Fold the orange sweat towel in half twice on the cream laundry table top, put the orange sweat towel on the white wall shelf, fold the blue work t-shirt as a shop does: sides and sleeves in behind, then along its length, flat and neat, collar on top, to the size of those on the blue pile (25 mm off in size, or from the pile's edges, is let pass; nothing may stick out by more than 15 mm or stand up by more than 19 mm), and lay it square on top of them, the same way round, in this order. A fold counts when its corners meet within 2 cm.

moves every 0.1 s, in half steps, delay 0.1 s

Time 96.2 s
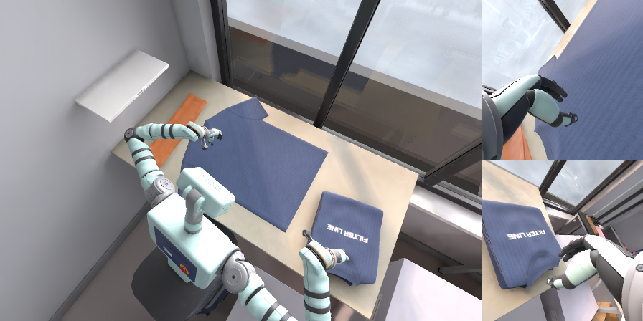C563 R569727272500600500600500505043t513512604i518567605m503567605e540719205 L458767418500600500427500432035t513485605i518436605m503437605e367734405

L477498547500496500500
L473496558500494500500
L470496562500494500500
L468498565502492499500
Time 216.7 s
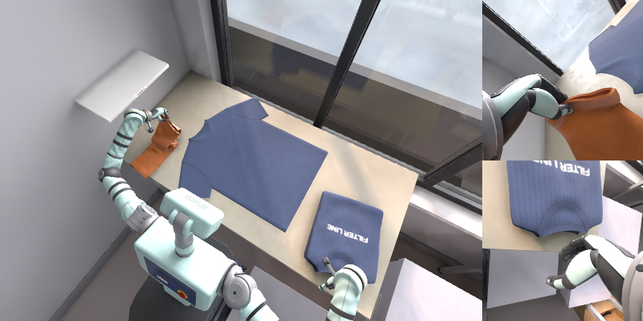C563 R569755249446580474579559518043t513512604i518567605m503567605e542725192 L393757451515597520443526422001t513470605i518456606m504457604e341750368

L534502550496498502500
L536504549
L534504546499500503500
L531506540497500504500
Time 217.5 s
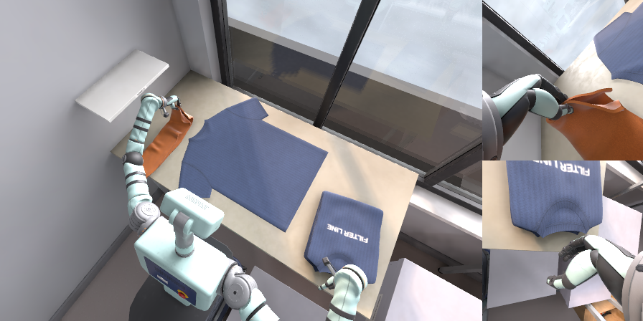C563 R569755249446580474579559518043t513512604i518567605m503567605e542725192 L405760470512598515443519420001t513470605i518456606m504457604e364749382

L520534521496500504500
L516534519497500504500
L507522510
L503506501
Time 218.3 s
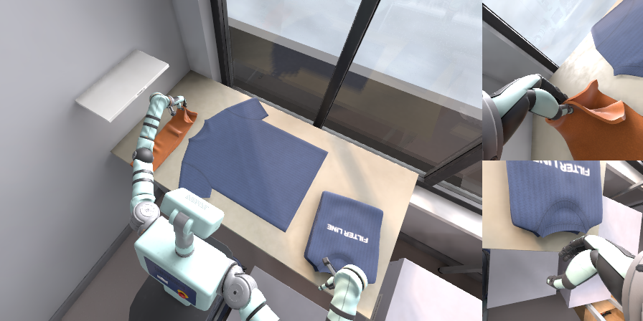C563 R569755249446580474579559518043t513512604i518567605m503567605e542725192 L410769476509599512443514419001t513470605i518456606m504457604e374749385

hold
hold
L498496496498500501500
hold
hold
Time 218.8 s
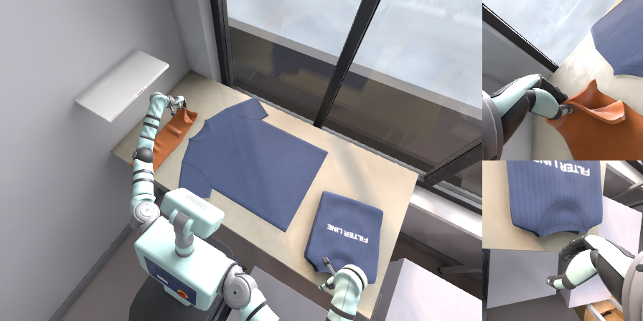C563 R569755249446580474579559518043t513512604i518567605m503567605e542725192 L410769476508599511443514419001t513470605i518456606m504457604e374749385

hold
hold
hold
hold
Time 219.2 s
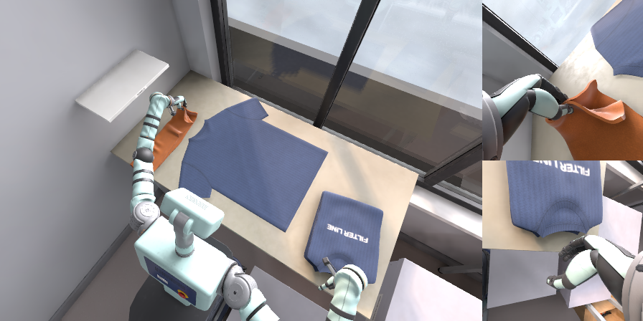C563 R569755249446580474579559518043t513512604i518567605m503567605e542725192 L410769476508599511443514419001t513470605i518456606m504457604e375749385

hold
hold
hold
hold
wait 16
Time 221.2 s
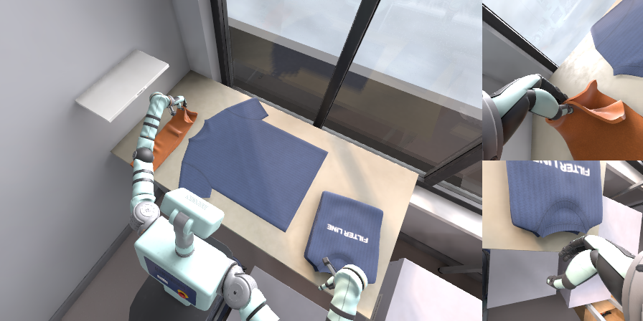C563 R569755249446580474579559518043t513512604i518567605m503567605e542725192 L410769476508599511443514419001t513470605i518456606m504457604e375749385

hold
hold
hold
hold
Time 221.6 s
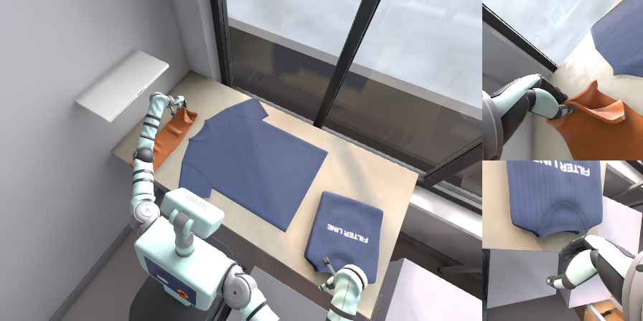C563 R569755249446580474579559518043t513512604i518567605m503567605e542725192 L410769476508599511443514419001t513470605i518456606m504457604e375749385

hold
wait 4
L492500488502500499500
L487502478502502499500
L482502473
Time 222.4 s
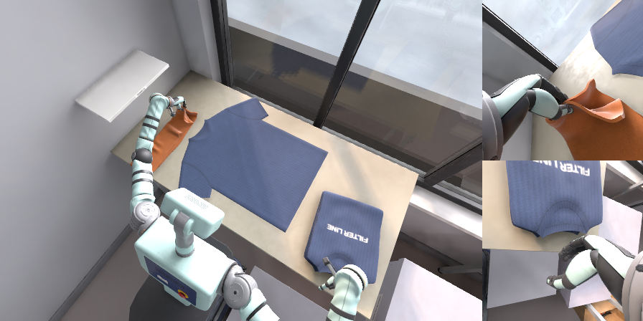C563 R569755249446580474579559518043t513512604i518567605m503567605e542725192 L409769475508599512443514419001t513470605i518456606m504457604e373750385

L481504471501502497500
L481504471501504497500
L481504471
L480502470502502499500
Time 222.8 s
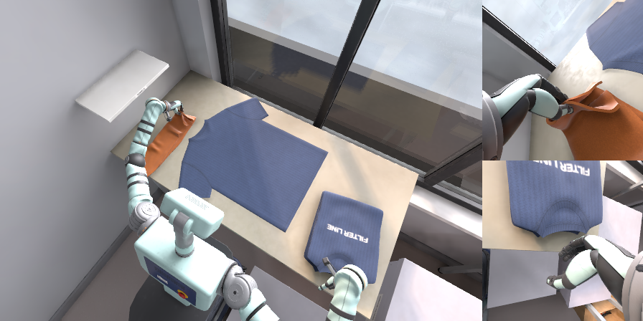C563 R569755249446580474579559518043t513512604i518567605m503567605e542725192 L405771469510599513441516421001t513470605i518456606m504457604e364754381

L479500468502502499500
L479500468501502497500
L478500469
L477500467
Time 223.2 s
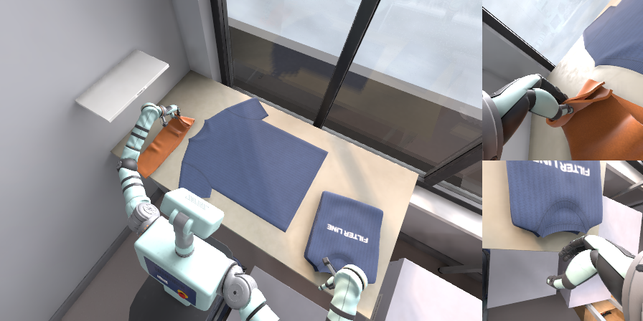C563 R569755249446580474579559518043t513512604i518567605m503567605e542725192 L401772462511598514441518422001t513470605i518456606m504457604e354755376

L479500466500502500500
L476498465502502499500
L476498465501500497500
L475498463e469506473
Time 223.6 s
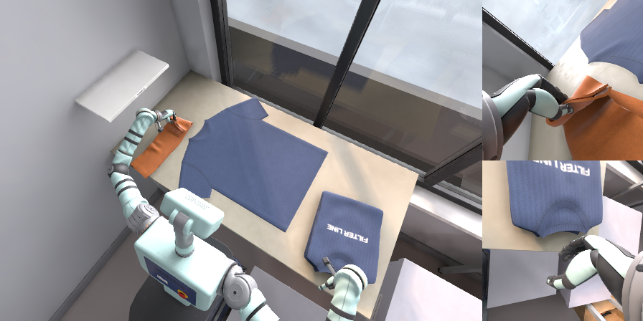C563 R569755249446580474579559518043t513512604i518567605m503567605e542725192 L396772455511598516440519422001t513470605i518456606m504457604e345755370

L475498463501502497500e471506472
L478500464
L477498462
L474498461500500500500
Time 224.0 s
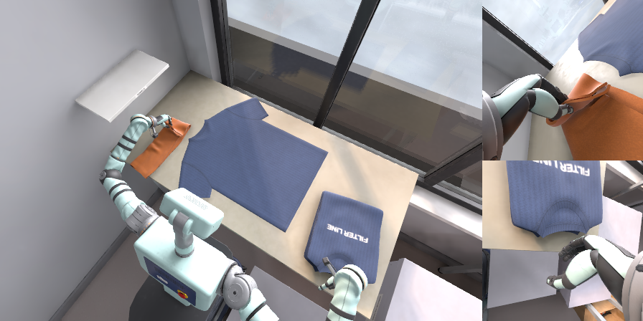C563 R569755249446580474579559518043t513512604i518567605m503567605e542725192 L391772447513598516440521423001t513470605i518456606m504457604e337756363

L475498463502502499500
L477498462501502497500
L477498462501502497500
L475498463
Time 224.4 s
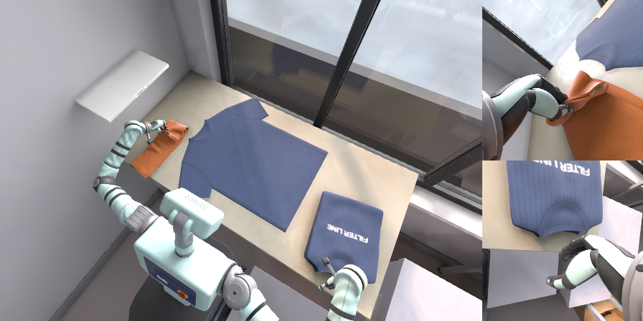C563 R569755249446580474579559518043t513512604i518567605m503567605e542725192 L386772439514597518440523424001t513470605i518456606m504457604e331757355

L474498461502502499500
L474498461503502496500
L475498463
L477496462502502499500
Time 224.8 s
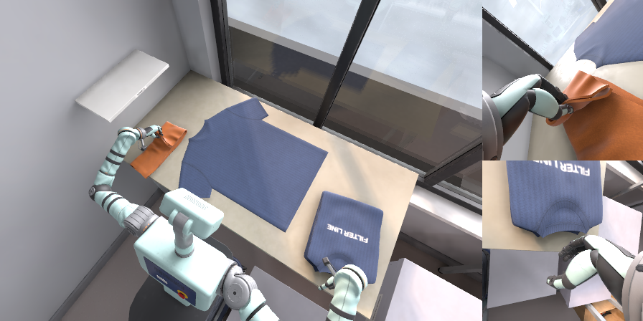C563 R569755249446580474579559518043t513512604i518567605m503567605e542725192 L380772431516597520439526425001t514470605i518456606m504457604e326762347

L477496462504502498500
L475498463
L476498465501502497500e493526468
L478498464503502496500
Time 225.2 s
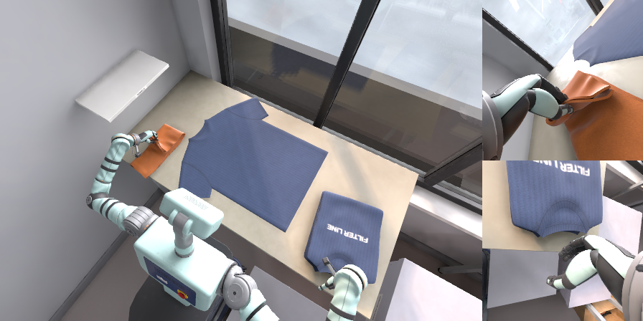C563 R569755249446580474579559518043t513512604i518567605m503567605e542725192 L375772423518596522439528426001t514469605i518456606m504457604e323766339

L478498464503502496500
L476498465503502496500
L477498467503502496500
L479498466504502496500
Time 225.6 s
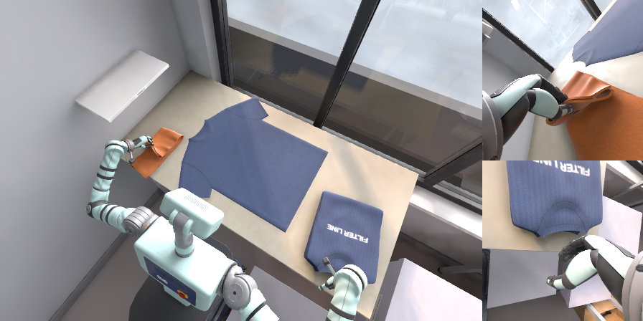C563 R569755249446580474579559518043t513512604i518567605m503567605e542725192 L370772416521595524439532428001t514469605i518456606m504457604e322771331

L479498468504500496500
L478500469504500496500m501513493
L478500469504502496500
L480498470504502496500
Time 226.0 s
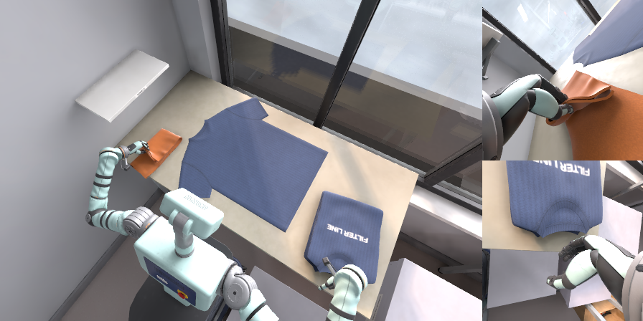C563 R569755249446580474579559518043t513512604i518567605m503567605e542725192 L366773409524593528440537429000t514469605i518456606m503457605e322776322

L481500471504500496500
L482500473504500496500
L482500473503502496500
L482500473504502498500e506516477
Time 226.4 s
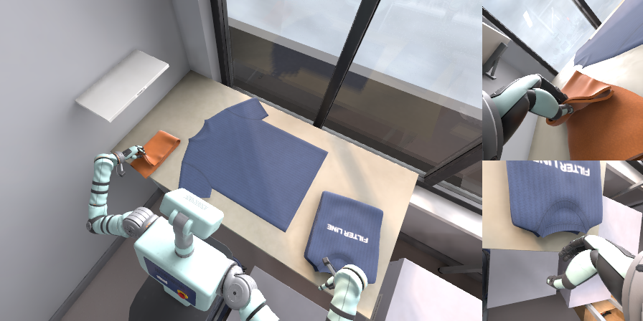C563 R569755249446580474579559518043t513512604i518567605m503567605e542725192 L362773403527591531440541431000t514469605i518456606m503457605e322780315

L484498477504500498500
L491498487
L496498496501500497500
hold
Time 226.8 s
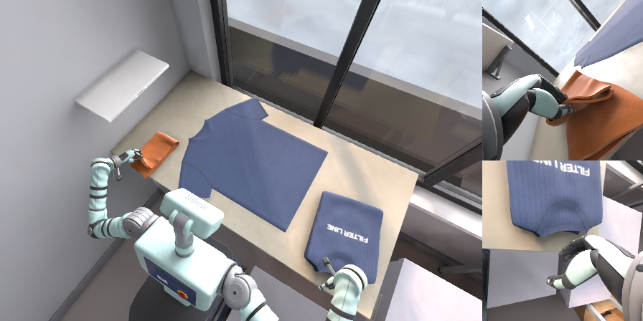C563 R569755249446580474579559518043t513512604i518567605m503567605e542725192 L359773399528590533441543432000t514469605i518456606m503457605e323782310

L499496498
hold
hold
L499498498
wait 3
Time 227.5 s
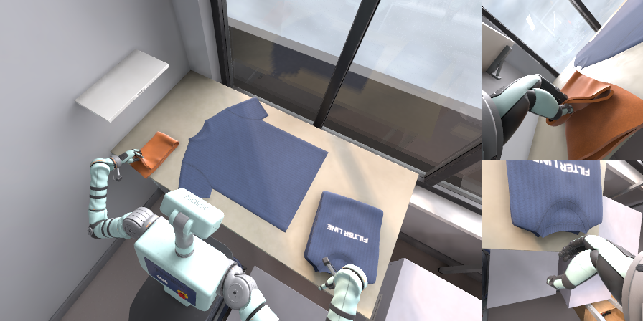C563 R569755249446580474579559518043t513512604i518567605m503567605e542725192 L359773399529590533441544432000t514469605i518456606m503457605e323782310

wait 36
L497500495503500496500
L494502492508500494500
L493504490512500492500
L494504487511500490500
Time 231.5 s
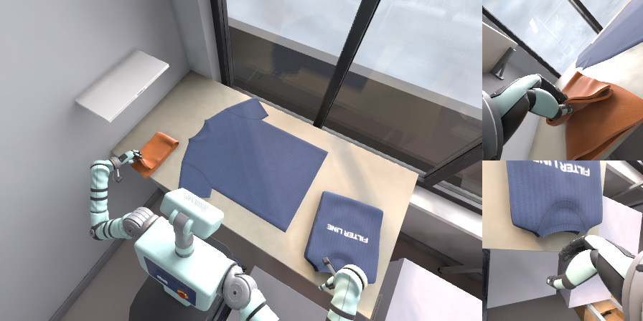C563 R569755249446580474579559518043t513512604i518567605m503567605e542725192 L359774398531588536442548434000t514469605i518456606m503457605e325785308

L493504486511500490500
L493506486511500490500
L490506485513502489500
L489506483513502489500
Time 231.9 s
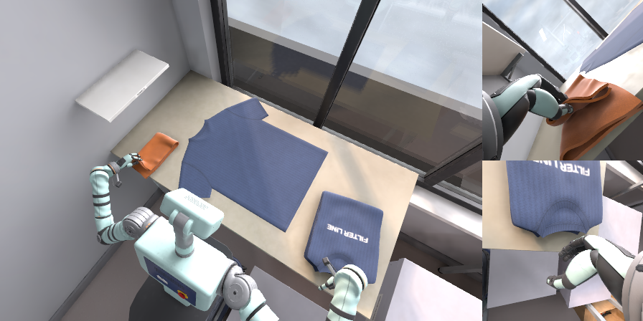C563 R569755249446580474579559518043t513512604i518567605m503567605e542725192 L358775396538582544446558439000t514469605i518455606m503457605e330792304

L489508483513500489500
L489508483513500489500
L490508480511500490500
L490508480509500491500
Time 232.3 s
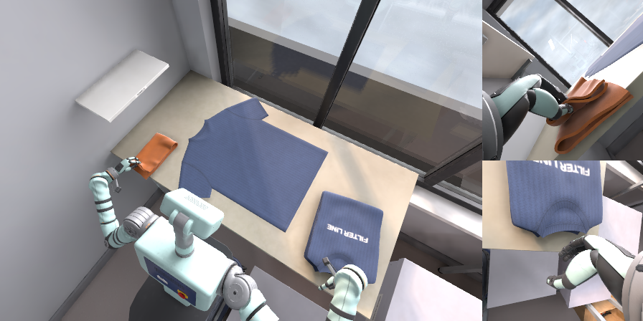C563 R569755249446580474579559518043t513512604i518567605m503567605e542725192 L356777392544574551451568445000t514469605i518455606m503457605e337798300

L489508483509500491500
L490506485509500491500
L493502490
hold
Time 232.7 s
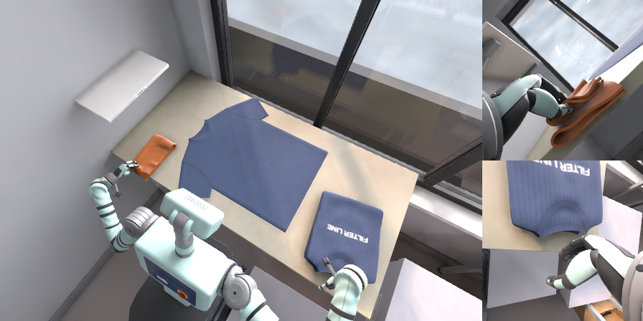C563 R569755249446580474579559518043t513512604i518567605m503567605e542725192 L354779389548567556456574450000t514469604i518455606m503457605e342802296

hold
hold
L501494502498502501500
L504488504496502502500
L503486505496502504500
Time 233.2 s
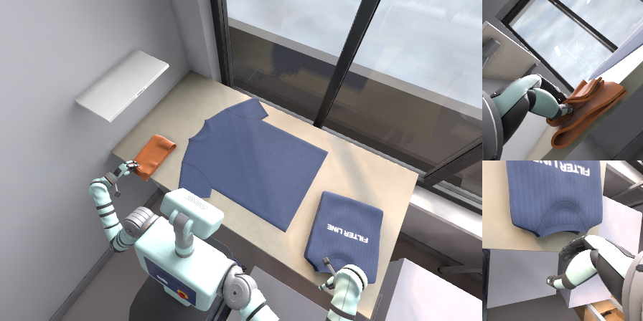C563 R569755249446580474579559518043t513512604i518567605m503567605e542725192 L354778389549568555455573449000t514469604i518455606m503457605e342802296

L502484504494502505500
L502482504494502505500
L501480502496502504500e483484511
L500478500496502504500e483484511
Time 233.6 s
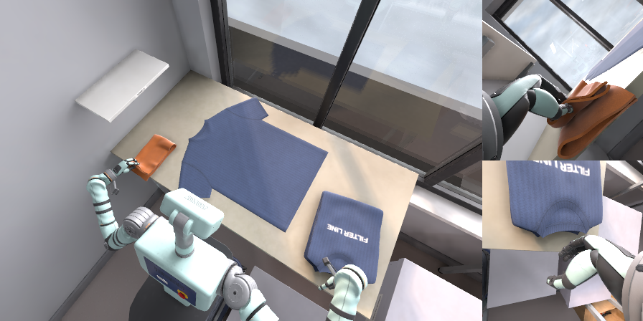C563 R569755249446580474579559518043t513512604i518567605m503567605e542725192 L355775390546573551451569447000t514469605i518455606m503457605e337798298

L500478500494502505500
L499480498494502505500
L496480497494502505500
L495478494494502505500
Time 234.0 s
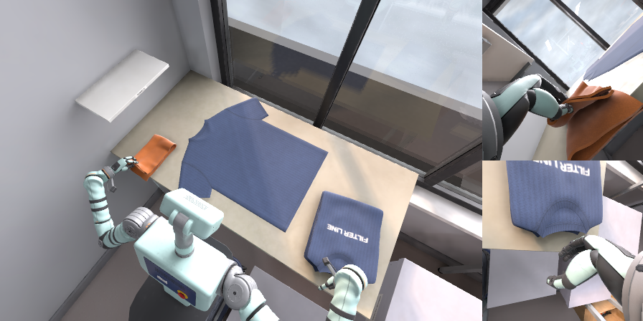C563 R569755249446580474579559518043t513512604i518567605m503567605e542725192 L355771390544577546447564444000t514469605i518455606m503457605e332793299

L496478491496500504500
L496480491496500504500
L496484491496502504500
L497488495
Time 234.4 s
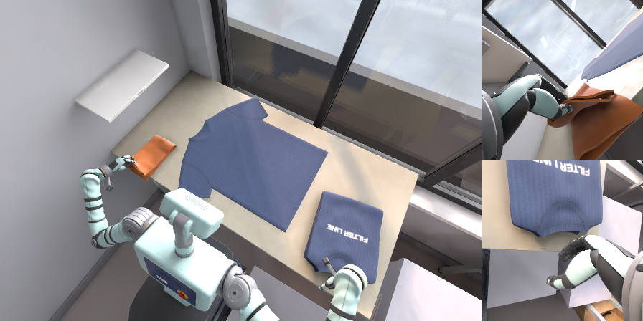C563 R569755249446580474579559518043t513512604i518567605m503567605e542725192 L354767389541580543444559442000t514469605i518455606m503457605e328788299

hold
hold
hold
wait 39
L497506495503500496500
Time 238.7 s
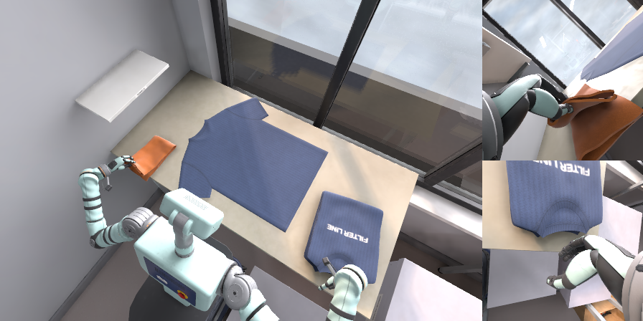C563 R569755249446580474579559518043t513512604i518567605m503567605e542725192 L354767388541581542444559442000t514469605i518455606m503457605e326786299

L496514491504498494500
L493518490505498493500
L493518490508500494500
L493520490510498493500
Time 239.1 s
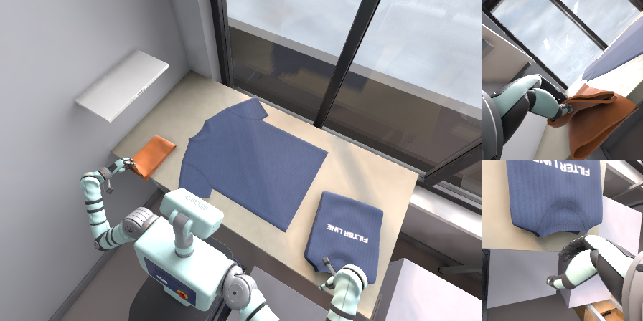C563 R569755249446580474579559518043t513512604i518567605m503567605e542725192 L353771387545577546447564445000t514469605i518455606m503457605e331792296

L493522490509498491500
L496522491507498492500
L496520491507498492500
L496518491507498492500
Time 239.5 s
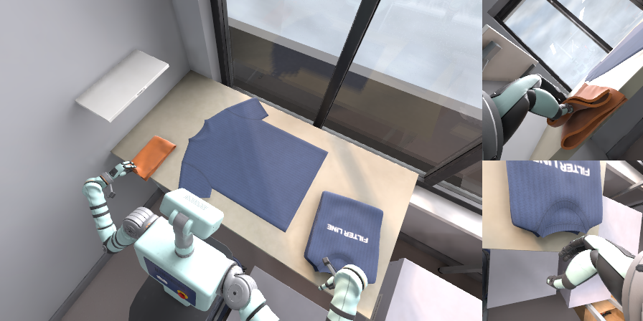C563 R569755249446580474579559518043t513512604i518567605m503567605e542725192 L352775385548571551452570448000t514469604i518455606m503457605e337797294

L496518493507498492500
L497516495508500494500
L498514496506500495500t505461477
L500506500t503469484i498522488m501508495
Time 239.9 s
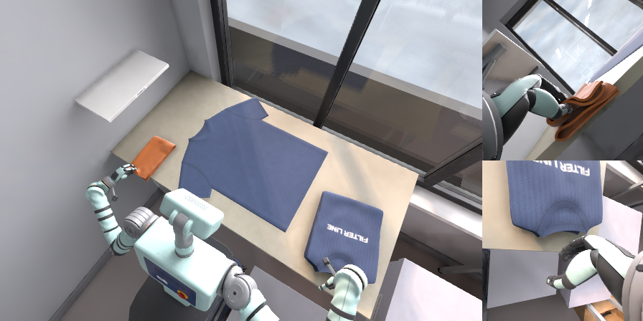C563 R569755249446580474579559518043t513512604i518567605m503567605e542725192 L352779384551565556456576452000t514469604i518455606m503457605e343802293

L501494502t500485494i499510495m501502498e506506508
L501490502502500499500t499503499i500494499m501492500e503504510
L502492504t498500500i500499499m501497500
L502492504t498505500i500494498m500492500
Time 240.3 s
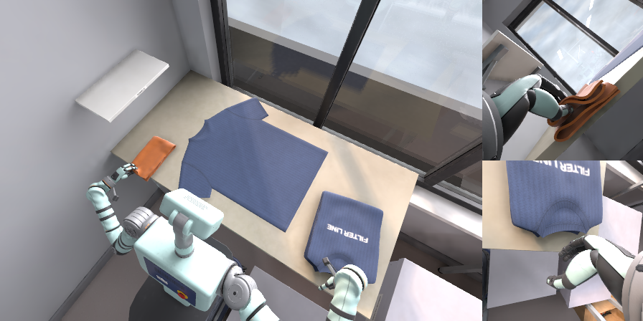C563 R569755249446580474579559518043t513512604i518567605m503567605e542725192 L352779385552564557457577453006t514470604i518451606m504452605e345803294

L504492503i500496499m500495500
L503492501t499510500i500491499m500491500
L501490502t500504500i500497500m500497500
L502490504t500507500i500494501m500494500
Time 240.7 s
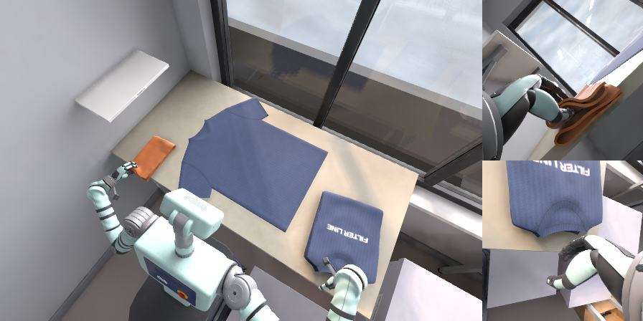C563 R569755249446580474579559518043t513512604i518567605m503567605e542725192 L353777386552564557457577453021t512478604i518444604m504444605e344803295

L504492503t500503500i500497501m500497500
L504492503t500508500i500492500m500492500
L502492504t500502500i500498500m500498500
L501492502t501506500i500494500m500494500
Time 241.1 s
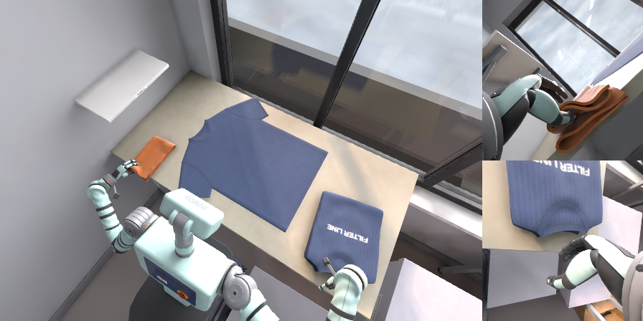C563 R569755249446580474579559518043t513512604i518567605m503567605e542725192 L354776387552564557457577453032t512483604i518439605m504438605e343803295

L501492502t501502500i500498500m500498500
L502492504t500507500i500493500m500493500
L503492501t500511500i500489500m500489500
L497494495t500511500i500490500
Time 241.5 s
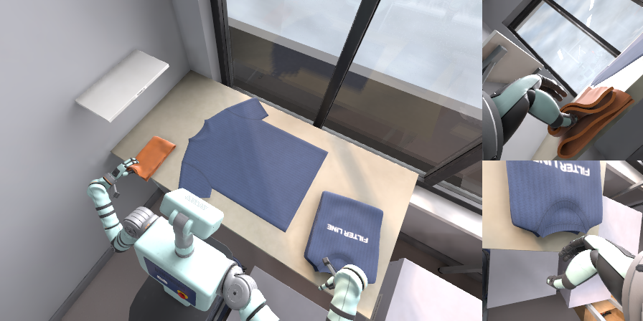C563 R569755249446580474579559518043t513512604i518567605m503567605e542725192 L355775387552564557457577453043t513488604i518433605m504433605e343802296

L492498488t500507500
L490500485
L490500485
L490502485
